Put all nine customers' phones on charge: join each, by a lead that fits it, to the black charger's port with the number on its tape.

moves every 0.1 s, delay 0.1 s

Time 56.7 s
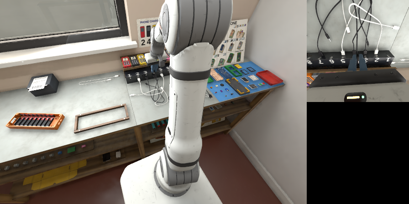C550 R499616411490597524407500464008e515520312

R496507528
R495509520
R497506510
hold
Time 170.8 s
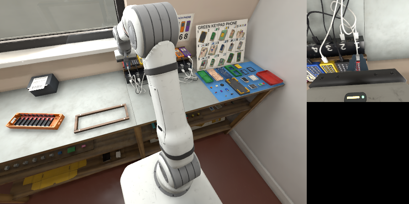C550 R457618418493597524405500470011e498528324

hold
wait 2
R500500500500500500515
R500500500500500500510
hold
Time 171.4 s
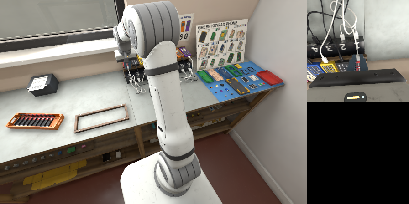C550 R457618417492597525405500470011e498527323

hold
hold
hold
R502492498
R505479494
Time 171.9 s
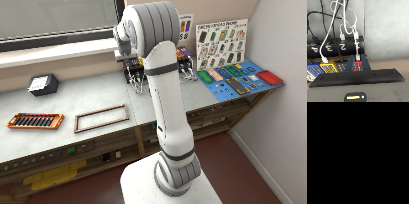C550 R457618417492597525405500470021e498527323

R516472488500500500507
R531474481
R544480477500500500514
R548482475
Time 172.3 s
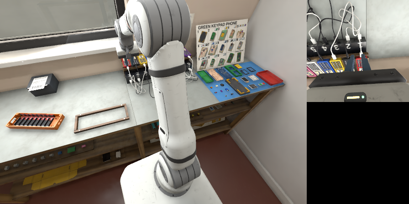C550 R464609413492597525405500470024e503523316

R549484475499500500508
R549484475
R549484475500500500506
R547484475
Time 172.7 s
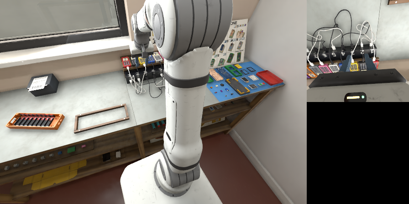C550 R484602403492597525405500470041e513517302

R542486478499500499503
R533490483499500499500
R521494490
R509497495
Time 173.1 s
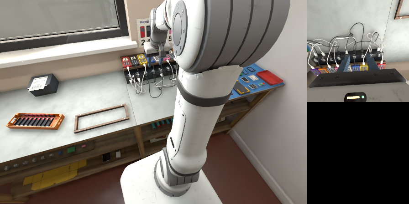C550 R501596394492596525405500469050e518514290

hold
hold
hold
R495511506500500500494
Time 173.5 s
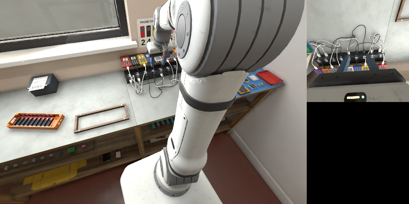C550 R503596393492597525405500469050e519514289

R489524512500500500485
R484536517
R481541520500500500476
R480544521
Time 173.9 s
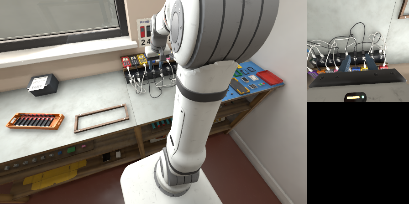C550 R500604397492597525405500470041e517515295

R480544522500500500493
R484540519
R488534516
R491528515
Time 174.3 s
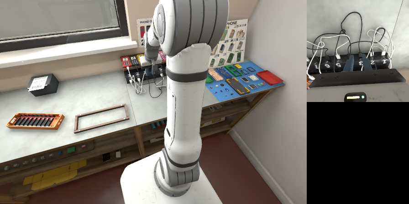C550 R492622405493597524405500469025e513519311

R492523514
R492519513
R494515511
R495513509
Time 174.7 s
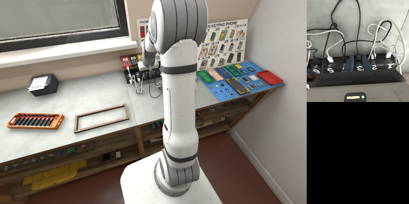C550 R488632411492597524405500470025e510524320

R497511507
hold
R500502501
hold
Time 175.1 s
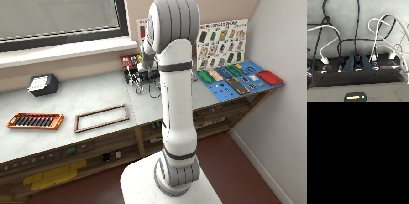C550 R487637414492597524405500470025e509526325

R500500500500500500475
hold
hold
hold
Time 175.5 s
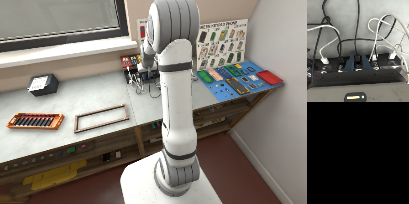C550 R487637414492597524405500470018e509526325

R500500500
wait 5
R499500502
R499500505
R498500507
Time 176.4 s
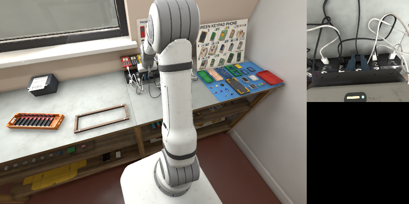C550 R487637414492597524405500470015e509526325

R497500509
hold
hold
R497500510
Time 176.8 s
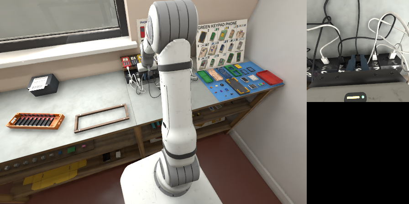C550 R487637415493597522405500470015e508527327

R496500511
hold
hold
hold
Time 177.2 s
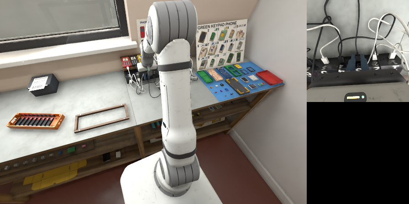C550 R487637415493597521405500470015e508527327

R497500508
R498501505
R500501501
R500501499
R500500498
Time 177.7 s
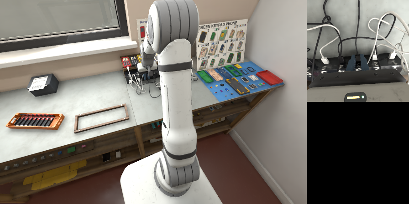C550 R487637414492597524405500469015e509526326

hold
hold
R500500498500500500515
R500500498500500500510
hold
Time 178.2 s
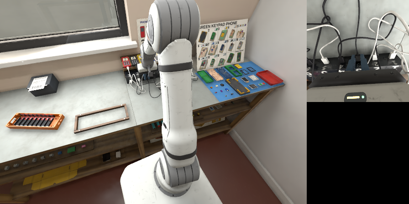C550 R487637414492597525405500470018e509526325

hold
R502495498
R504486493
R507477486
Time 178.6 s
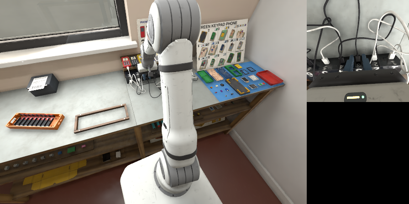C550 R487636413492597525405500470025e509526324

R510470481
R512465478500500500504
R514460478
R516458478499500500513
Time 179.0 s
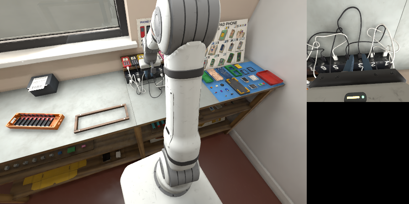C550 R491623406492596525405500470025e512520313

R518458480
R519459481500500500510
R518460481
R516465483500500500504
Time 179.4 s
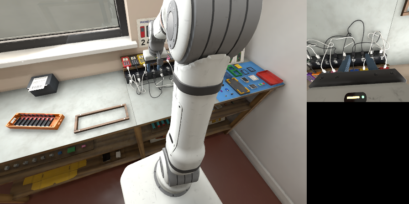C550 R499606397492596525405500470046e517515298

R512473488
R508484493
hold
hold
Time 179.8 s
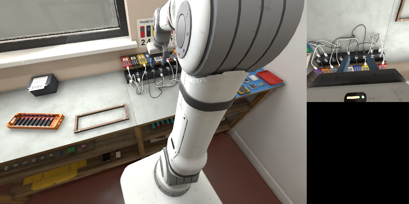C550 R503596393492596525405500469050e519514289

hold
R500500500
hold
hold
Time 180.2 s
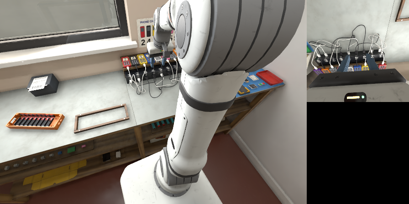C550 R503596393492596525405500469050e519514289

hold
hold
hold
hold
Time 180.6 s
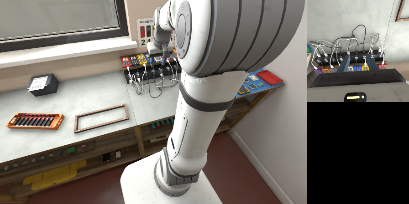C550 R503596393492596525405500469050e519514289

hold
hold
hold
hold
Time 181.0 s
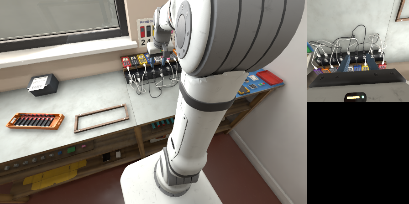C550 R503596393492596525405500469050e519514289

done
